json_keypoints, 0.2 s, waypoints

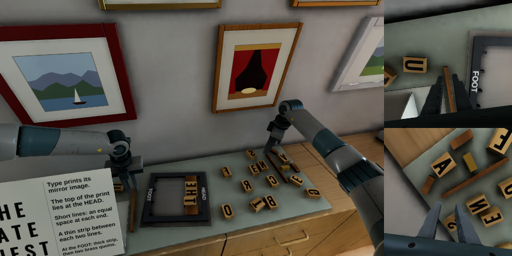R 718 -522 75, 12 5 -99, -76 65 -6, 32. L 634 132 58, 0 0 -100, 0 -100 0, 22. Base. Camera 166 -20 718, 77 -16 -62, -20 -98 0
{"right": {"points": [703.8, -527.4, 193.9, 738.1, -538.6, 76.6, 698.8, -504.7, 73.4]}, "left": {"points": [634.1, 132.2, 178.2, 634.2, 111.3, 58.3, 634.3, 152.9, 58.2]}, "base": [0.0, 0.0, 0.000]}

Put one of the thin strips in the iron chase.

{"right": {"points": [716.3, -584.2, 193.0, 743.0, -598.9, 74.3, 716.3, -556.8, 73.6]}, "left": {"points": [634.3, 132.8, 178.2, 634.4, 111.8, 58.2, 634.5, 153.4, 58.2]}}
